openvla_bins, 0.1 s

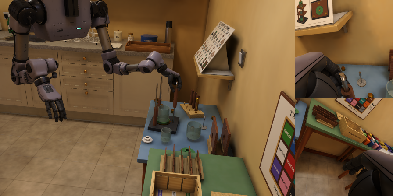R -415 71 1135, -6 93 35, 77 27 -57, 96, tips 15 -12 123, 26 105 124, 5 106 125, -16 106 122, -40 102 103. L 168 -49 1484, 16 98 9, -89 18 -42, 13, tips 14 -32 124, 22 -62 125, 5 -57 125, -12 -43 55, -28 -40 51. Base. Camera 792, 5 -91 -40

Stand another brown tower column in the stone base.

128 128 128 128 128 128 255 128 128 128 128 128 128 128 128 128 128 128 128 128 128 128 127 143 135 129 128 129 0 129 128 129 128 128 128 128 128 128 128 128 128 128 128 128 128 128 128
